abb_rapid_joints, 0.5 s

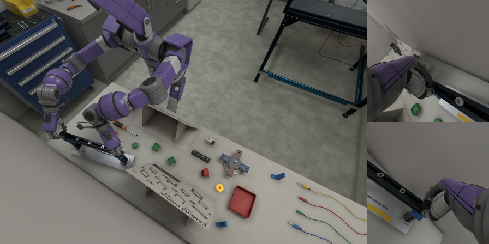R joints 91 33 -57 77 55 -71 20, 654 -152 209, -1 0 -100, 96 29 -1, 22, tips 14 29 124, 25 65 125, 6 66 124, -10 40 61. L joints 127 19 -118 80 78 -92 126, 588 151 208, 0 1 -100, -40 -92 -1, 22, tips 16 -28 124, 23 -66 125, 6 -65 125, -10 -40 62. Torso joints 461. Base. Camera 725 619 1063, -45 -25 -85, -50 87 1
T_ROB_R: MoveAbsJ [90.6,32.5,-56.7,77.2,54.6,-70.7,19.7], vmax, fine, tool0;
T_ROB_R: g_MoveTo 22.1;
T_ROB_R: Set_thumb [14.2,28.5,123.8];
T_ROB_R: Set_index [24.7,65.4,125.3];
T_ROB_R: Set_middle [6.4,65.9,124.2];
T_ROB_R: Set_ring [-9.9,40.2,61.1];
T_ROB_L: MoveAbsJ [127.1,18.7,-118.1,80.1,77.6,-91.7,126.3], vmax, fine, tool0;
T_ROB_L: g_MoveTo 22.3;
T_ROB_L: Set_thumb [16.1,-28.3,123.5];
T_ROB_L: Set_index [23.5,-65.8,124.9];
T_ROB_L: Set_middle [6.2,-65.3,124.5];
T_ROB_L: Set_ring [-9.8,-40.0,62.5];
Set_torso [460.6];
Set_base [0.0,0.0,0.0];

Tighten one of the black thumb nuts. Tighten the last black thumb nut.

T_ROB_R: MoveAbsJ [93.2,20.1,-60.8,72.5,28.4,-97.2,75.4], vmax, fine, tool0;
T_ROB_R: g_MoveTo 9.0;
T_ROB_R: Set_thumb [17.3,32.0,123.2];
T_ROB_R: Set_index [23.2,62.2,124.6];
T_ROB_R: Set_middle [6.5,64.9,124.0];
T_ROB_R: Set_ring [-9.9,41.9,57.2];
T_ROB_L: MoveAbsJ [131.8,36.2,-121.4,99.8,63.1,-60.2,86.5], vmax, fine, tool0;
T_ROB_L: g_MoveTo 8.0;
T_ROB_L: Set_thumb [15.4,-38.6,121.3];
T_ROB_L: Set_index [23.1,-59.4,124.0];
T_ROB_L: Set_middle [6.4,-58.9,123.4];
T_ROB_L: Set_ring [-9.8,-41.2,57.4];
Set_torso [461.4];
